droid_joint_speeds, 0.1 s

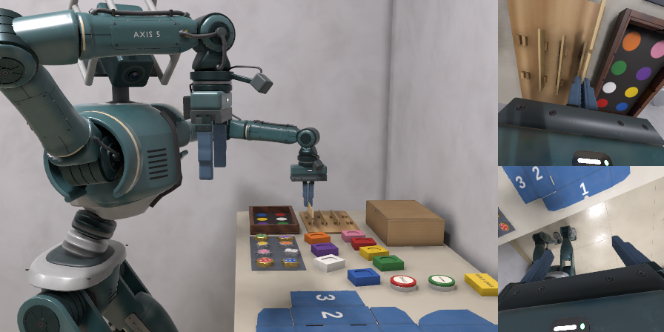R joints 7 126 18 118 133 -93 33, 306 -326 1114, 0 0 -100, 0 -100 0, 110. L joints 90 73 -94 87 90 -85 -68, 458 463 869, 1 0 -100, -99 -14 -1, 3. Torso joints 330. Base. Camera 463 -1136 1246, -12 98 -16, 99 12 -1

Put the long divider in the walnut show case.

[-0.01, 0.00, 0.00, 0.00, 0.00, 0.00, 0.00, 0.00, -0.08, 0.69, 0.06, 0.97, -0.08, 0.01, 0.28, 1.00, 0.000, 0.000, 0.000, 0.00]
